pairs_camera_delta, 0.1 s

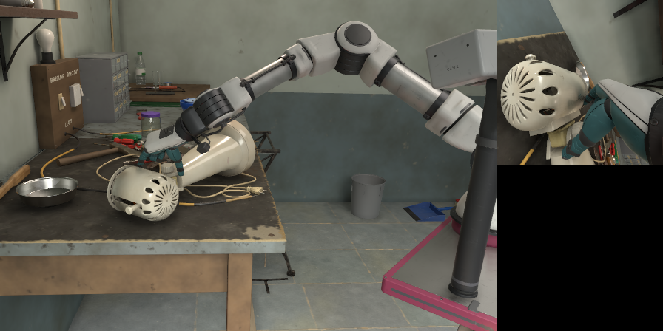R -224 9 1128, -15 67 72, -99 -11 -11, 62, tips 16 -5 125, 13 99 125, 6 44 74, -10 40 65. Camera 457, 3 -95 -30

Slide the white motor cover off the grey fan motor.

position x=+5 y=+3 z=-4 rotation rx=-1.3 ry=-2.4 rz=-1.5 grip=-32 thumb thumb_x=+0 thumb_y=+23 thumb_z=+3 index index_x=+3 index_y=-25 index_z=+3 middle middle_x=+0 middle_y=+0 middle_z=-3 ring ring_x=+0 ring_y=+0 ring_z=-3
